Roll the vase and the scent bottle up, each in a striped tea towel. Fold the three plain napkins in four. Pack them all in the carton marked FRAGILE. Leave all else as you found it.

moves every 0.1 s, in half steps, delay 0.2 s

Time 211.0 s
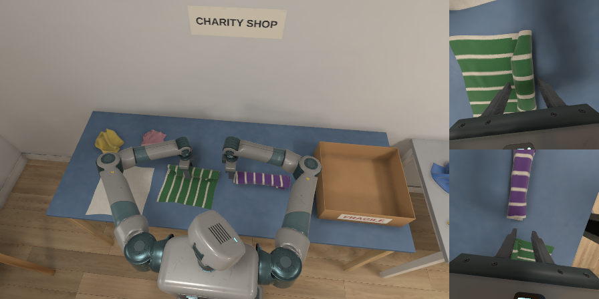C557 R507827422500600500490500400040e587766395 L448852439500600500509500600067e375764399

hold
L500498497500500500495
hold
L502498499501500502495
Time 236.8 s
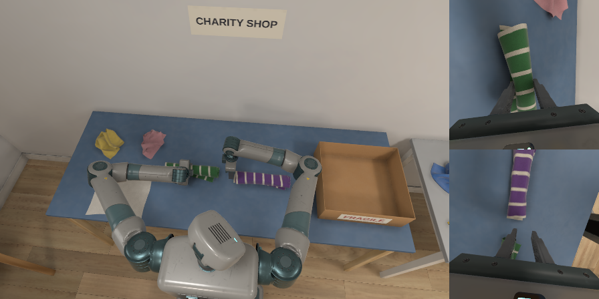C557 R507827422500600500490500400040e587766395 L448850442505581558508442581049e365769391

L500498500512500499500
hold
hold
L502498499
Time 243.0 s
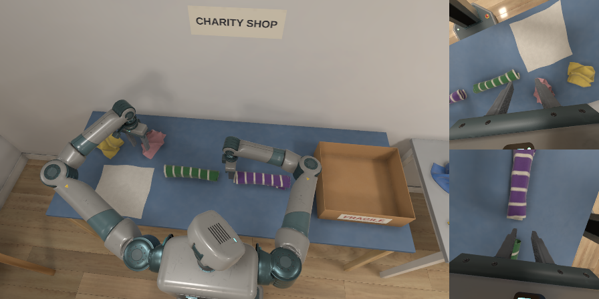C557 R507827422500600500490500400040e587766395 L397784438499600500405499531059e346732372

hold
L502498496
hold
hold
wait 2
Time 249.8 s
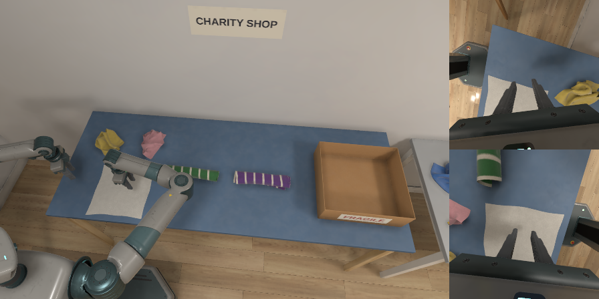C557 R377834411500600500491500400037e455770376 L305823419499600500473500596042e229745387

R523508498 L567544490500534500500
R520506497 L564540490502532499500
R518506497 L559538489502530499500
R513504498 L547528493502524499500
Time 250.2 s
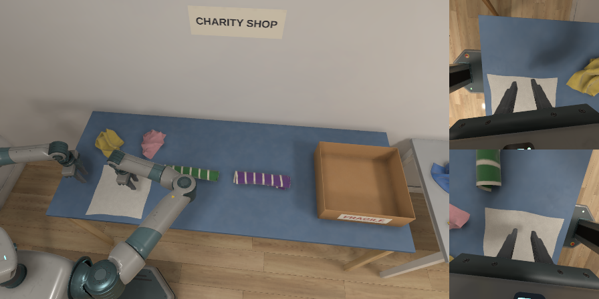C557 R381836411500600500491500400037e458771374 L317831417499600500494500600038e239751392

R510502497 L534522495502518499497
L519510496
hold
L500498497500502500500
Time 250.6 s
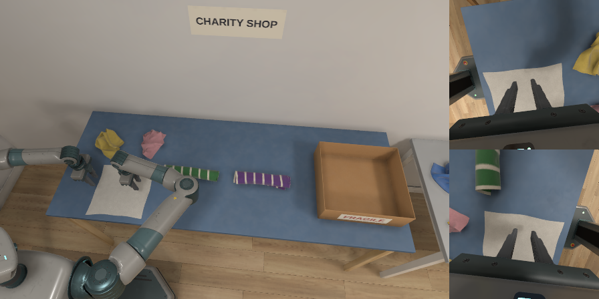C557 R383837411500600500491500400037e460771373 L325836416500600500508500600035e244753394

L499498498
hold
hold
hold
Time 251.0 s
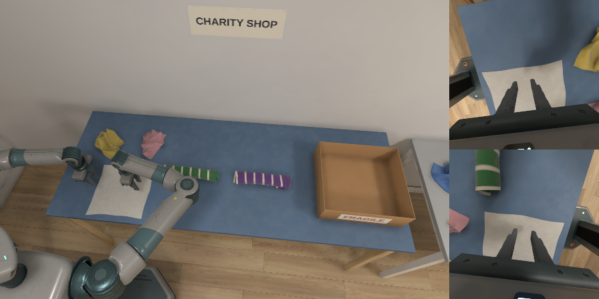C557 R383837410500600500491500400037e460771373 L326837416500600500510500599035e245754395

hold
hold
R499500498
R497500500 L498498497
hold
R499498498
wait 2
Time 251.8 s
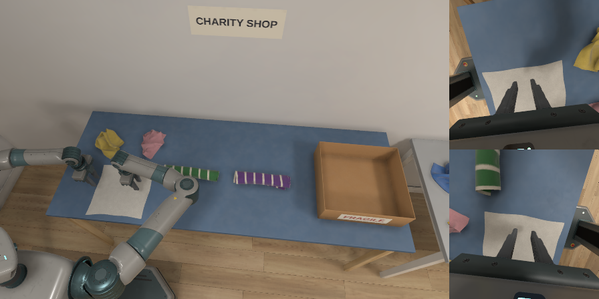C557 R383837411500600500491500400037e459771373 L326837416500600500510500599035e245754395

R500504497 L499506498
R500514497 L499514498e507506502
R503526498 L499526498500498500500e507512502
R504534499 L499534498
R504540499500498500500e499516496 L498542497
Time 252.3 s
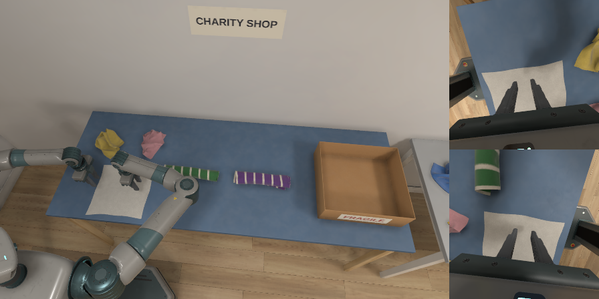C557 R383839410500600500491500400037e460773373 L326839416500600500510500600035e245755395

R504546499 L496546495502498499500
R503548498 L496550495
R503550498 L496550495
R504546499500498500500 L498546497500498500500
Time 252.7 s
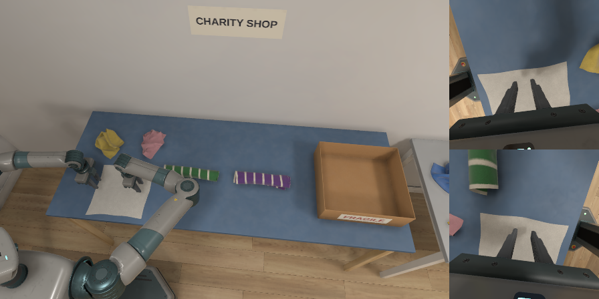C557 R384845411500600500491500400037e460775372 L325845416500600500509500600035e245758395

R503542498 L498540497
R503532498 L498534497
R503522498 L498524497
R502512499 L499512498
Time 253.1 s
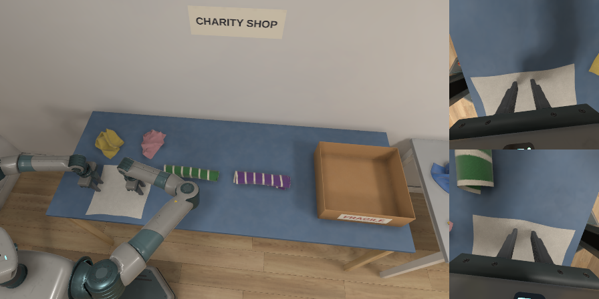C557 R385855411500600500492500400037e459781371 L325855416500600500508500600035e246764394

L500504497500498500500
hold
hold
L499498498
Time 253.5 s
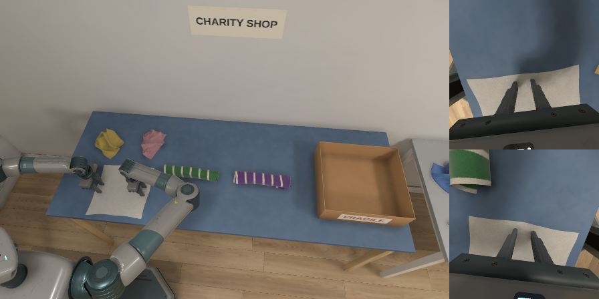C557 R385857411500600500492500400037e459782370 L325858415500600500507500600035e246766394

hold
R499500498 L499500498
R499504498 L499504498
R500506497 L499506498
R500506497500500500490 L500506497500500500491
hold
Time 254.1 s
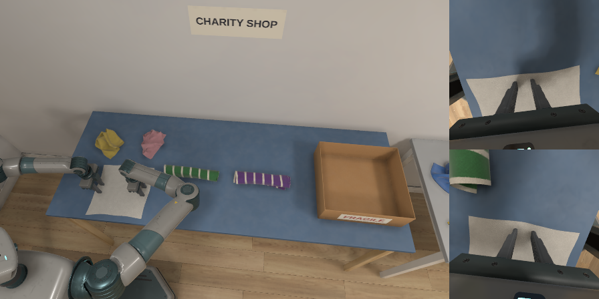C557 R385858411500600500492500400037e459782370 L325858416500600500507500600035e246766394

L499504498
hold
hold
hold
hold
hold
hold
hold
hold
hold
hold
hold
R500506497
R500504497
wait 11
R500506497
hold
R500504497
hold
hold
hold
hold
hold
hold
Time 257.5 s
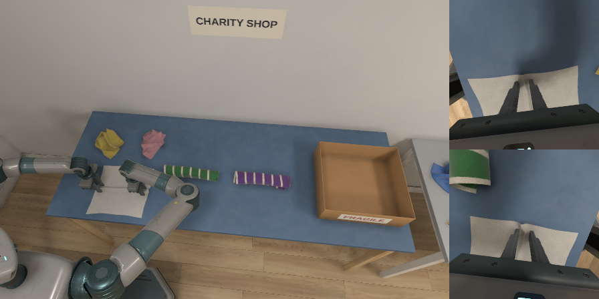C557 R385858411500600500492500400027e459782370 L325858415500600500507500600027e246766394

hold
hold
hold
R500506497
hold
R500504497
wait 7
R500506497
R500506497499500498490 L499504498500500500490
R500504497
hold
hold
R500504497500500500491 L500504497500500500492
hold
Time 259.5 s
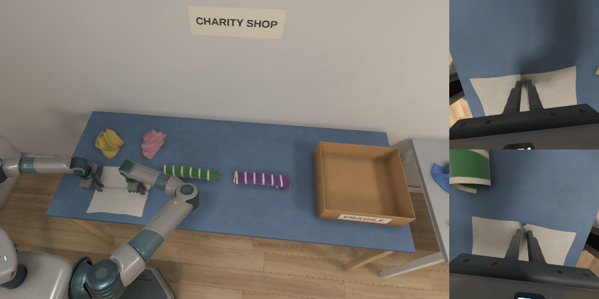C557 R385858411500600500492500400017e459782371 L325858416500600500507500600017e246766394

R500504497500500500495 L500504497500500500495
hold
R500506497
hold
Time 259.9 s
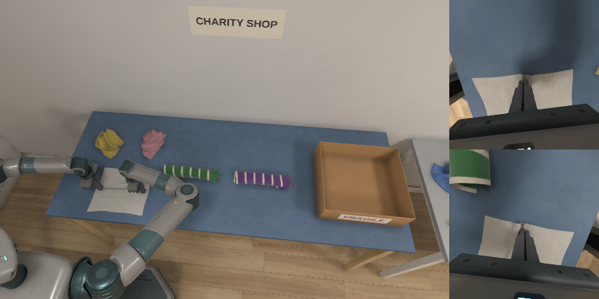C557 R385858411500600500492500400002e459782370 L325858416500600500507500600002e246766394

R500504497
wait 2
R500494497 L499496498
R500484497 L499484498
R502466499 L499466498
R500448497 L498448497
R500438497 L498438497500502500500
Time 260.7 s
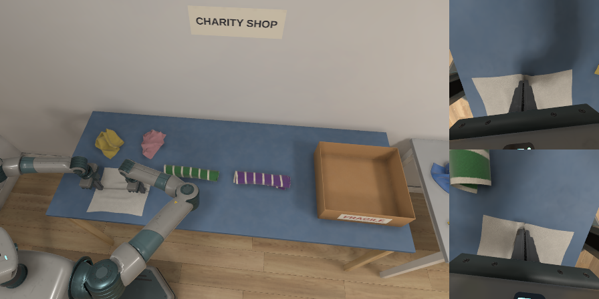C557 R385856411500600500492500400002e459781371 L325856416500600500507500600002e245765394

R500434497 L498434497
R502434499 L499434498
R500434497498502501500 L500434500
R502434496498506501500 L501434502498506501500e502458503
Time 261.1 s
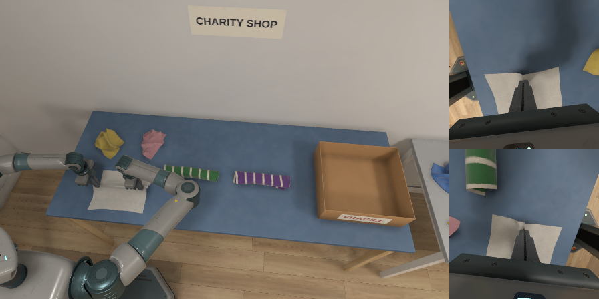C557 R385844411500600500492500400002e460775372 L325844416501600500508500600002e244759394

R501434492500512500500 L501436504500514500500
R502434486500518500500 L504436509500518500500
R503436480499520498500e507462502 L506436515500518500500
R503440478499518498500 L507438520500518500500
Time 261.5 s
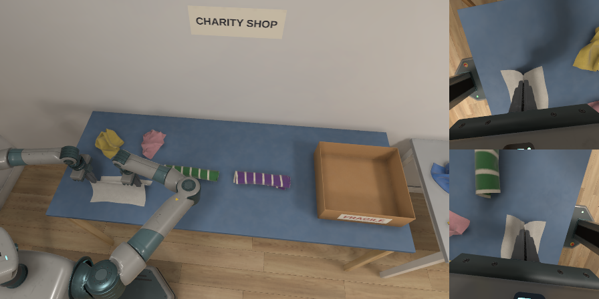C557 R385833410499600500486500401002e462770372 L325833417501600500515500599002e243751394

R503446478499516498500 L508444521501516502500
R502456479500514500500 L506456518501514502500
R503468483500510500500 L505466514501510502500
R502482489 L503482508
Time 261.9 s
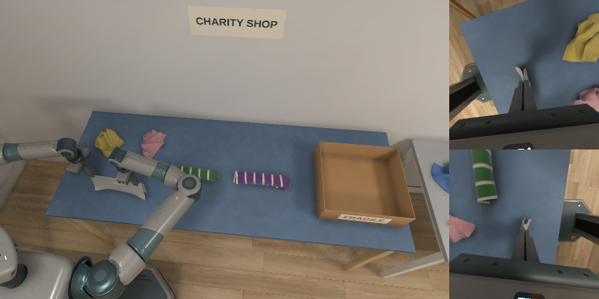C557 R386823406500600500475500403002e463764372 L327823420501600500525500597002e245746395

R501490494499502498500 L500492503500502500500
R500496497
hold
hold
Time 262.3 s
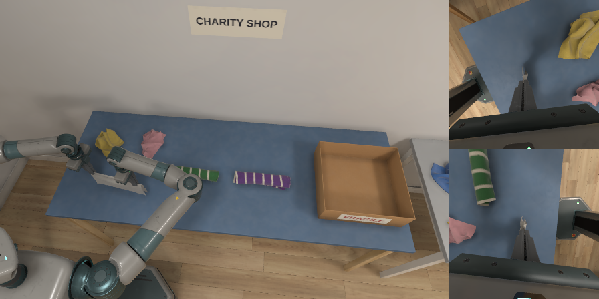C557 R386820405500600500473500404002e463762372 L327820422501600500527500596002e246745395

hold
hold
hold
hold
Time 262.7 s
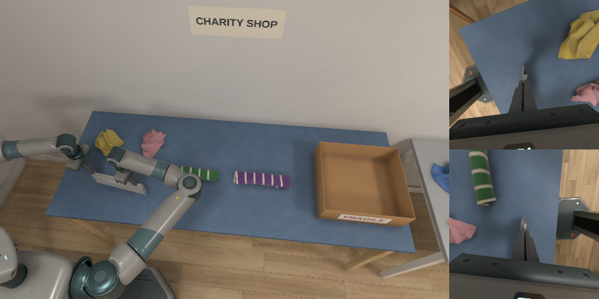C557 R386820405500600500473499404002e463762372 L327820422501600500527500596002e246745395

hold
hold
hold
hold
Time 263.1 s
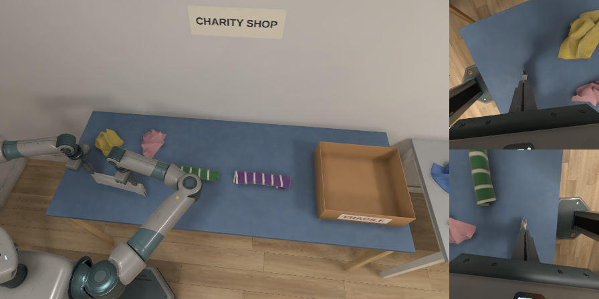C557 R386820405500600500473499404002e463762372 L327820422501600500527500596002e246745395

hold
R502498493500506500500 L502498503501504502500
R503496488500512500500 L510496510501510502500
R506496478500518500500 L519496519501520502500
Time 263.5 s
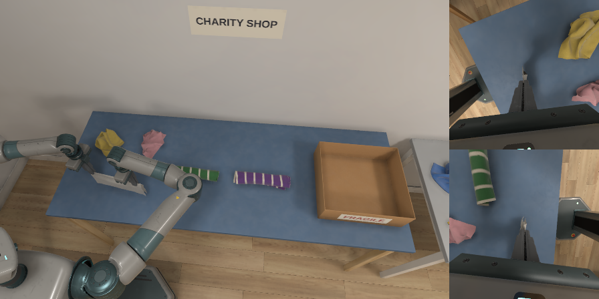C557 R386820405500600500472499404002e464762372 L327820422501600500528500596002e246745395

R507496472500524500500 L526494525501526502500
R508494467500530500500 L534494529501530502500
R507494465499534498500 L538494531501534502500
R507494465499536498500 L543494531501536502500
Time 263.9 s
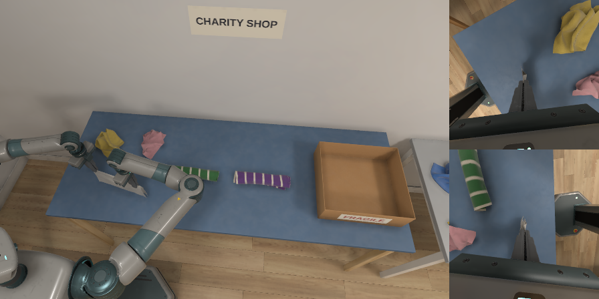C557 R387820401499600500459500409002e466763370 L332820426500600500541500591002e252745397

R505496466499536498500 L544496530502536499500
R505496469500536500500 L545496527502534499500
R502498469500534500500 L546498526502534499500e556502511
R500498470500534500500 L548498524503536500500e560500510
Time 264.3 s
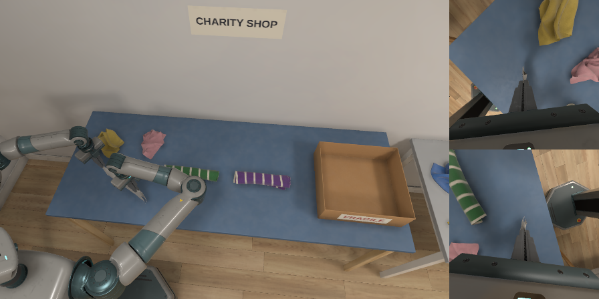C557 R388819395500600500439500421002e468763369 L340819432500600499561501580002e261745399

R500498470500536500500 L551498525503536500500e562504509
R497498470499536498500 L554498522503536500500e566506508
R496500471499536498500 L555498521502534499500e568506507
R494500472499534498500 L557500520502536499500
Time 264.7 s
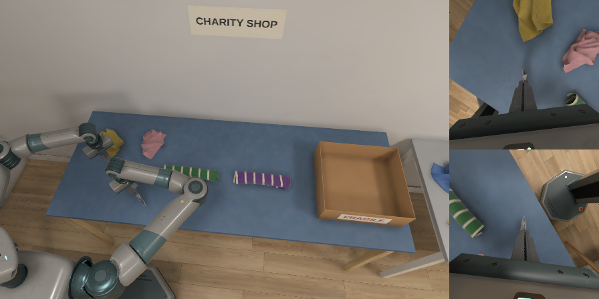C557 R388819391500600501425500434002e469763368 L348819436499600500575501566002e269745401

R493500478500536500500 L556500518502536499500
R493500483498536501500 L557500517502536499500
R490500487498536501500 L557500517502534499500
R490502493500534500500 L562500514502534499500
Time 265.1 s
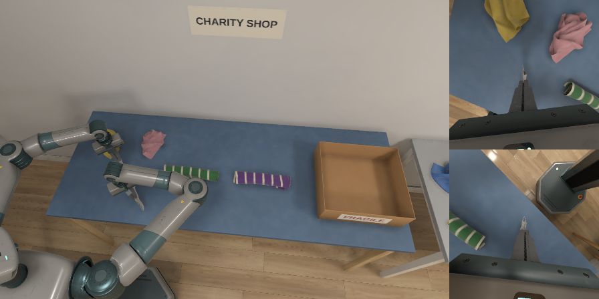C557 R387819386500600500411500455002e469764368 L360819440500600500589500545002e284747402

R489502496500534500500 L567502513503536500500
R488504497500536500500 L573504511503536500500
R488504497500536500500 L573504511502536499500
R486506498500536500500 L567506510502534499500e590506483
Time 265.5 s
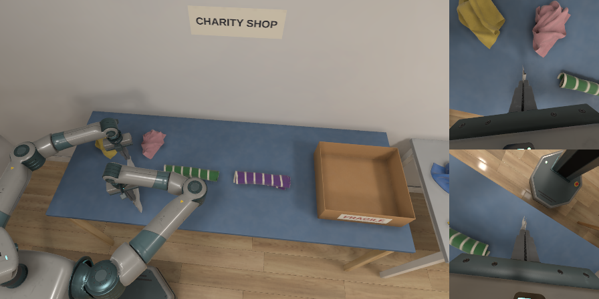C557 R386820386500600500403500476002e468765369 L372820443500600500597500524002e298748401

R482506499500534500500 L556506508502534499500e580510483
R476508498500530497500 L536508508502530496500e553510488
R470512497501524494500 L514512505502526493500
R456520498502516489500e446496538 L478520504502516489500
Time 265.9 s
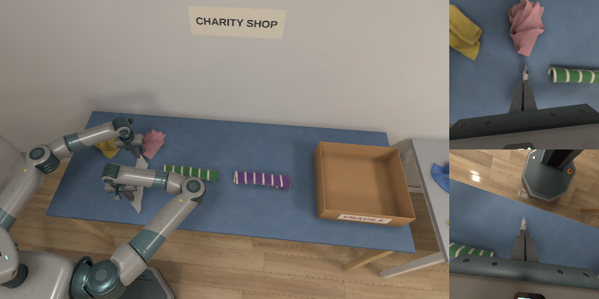C557 R383822386500600500400500497002e465766371 L383822445500600500600500503002e312750398

R443526500501508484500e422478550 L450524502500508483500
R434532502500502480500e404480556 L431532501497502480500
R431536501497500480500e398480553 L427536502499500478500
R438540501499500481500e400476546 L434542499499498478500
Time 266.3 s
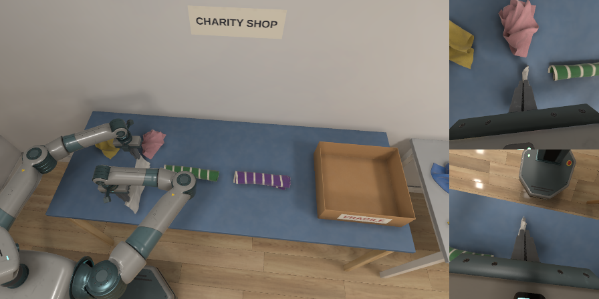C557 R376826386508600500400508505002e456765376 L379825446507600500600493495002e304752400

R446542500500500480500 L442544498499498478500
R449546498500500480500e401496534 L447546499499500478500
R449546498499500478500e395492530 L448546501498500477500
R447546499499500478500e385494526 L447546499498500477500
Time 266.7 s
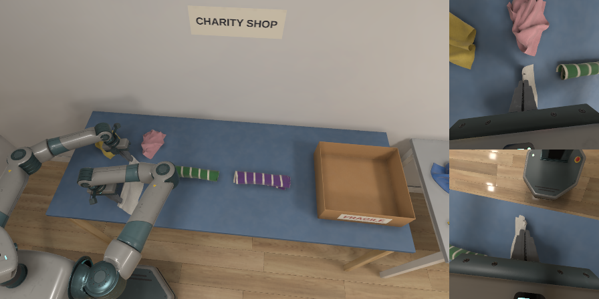C557 R365833386521598499402521504002e438761385 L368833447520598500598480496002e284758402

R447542502499500476500e385500520 L446544500499500476500
R446540500499500476500e379496515 L446542500499500476500
R446538500499500476500e374496508 L444540502498500474500
R446538500499498476500 L446538500498500474500
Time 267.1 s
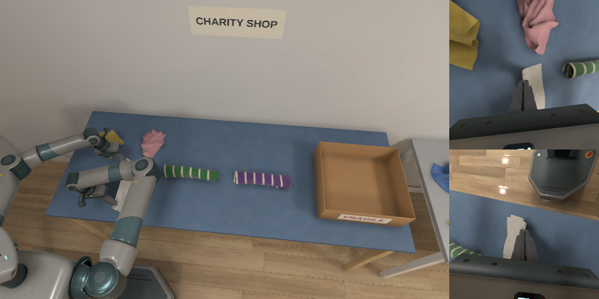C557 R354843387537593497407537504002e411760391 L357843447536593499593464496002e263770398

R446538500499498476500 L446536500500500473500
R447534499502500479500 L447534499499500476500
R452530498501500482500 L450530500500500480500
R460522500500500487500 L460524500499500486500
